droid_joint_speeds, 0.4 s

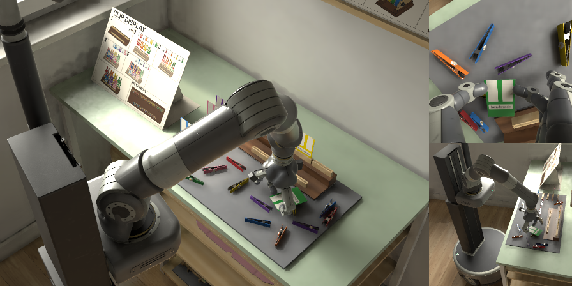R joints 37 45 43 117 -65 46 -45, 530 -14 40, -1 -3 -100, 25 97 -3, 48, tips 0 -38 162, 30 101 174, 0 34 163, -30 99 175. Torso joints 731. Base. Camera -231 -852 1361, 38 61 -69, 84 -54 0

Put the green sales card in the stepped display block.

[0.01, -0.02, 0.02, 0.00, 0.02, 0.02, -0.02, 0.78, 0.000, 0.000, 0.000, 0.000, 0.000, 0.000, 0.000, 0.000, 0.000, 0.000, 0.000, 0.000, 0.001, 0.000, 0.000, 0.000]
